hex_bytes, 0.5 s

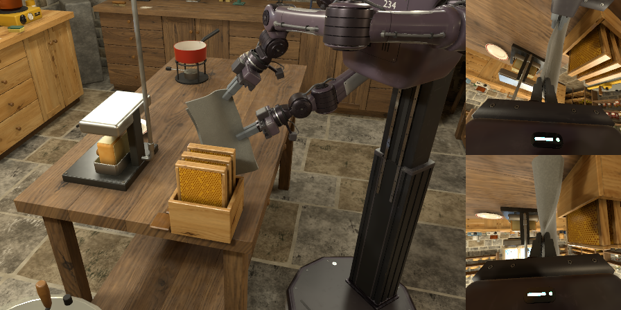R 23 660 1177, -88 48 -5, 8 3 -100, 5. L -19 518 1171, -63 78 6, 11 17 -98, 5. Camera 1681, 0 53 85, 100 0 0

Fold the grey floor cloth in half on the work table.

7EA84A8117EE7FF833FB57EC8177FA7D77E5821F9E
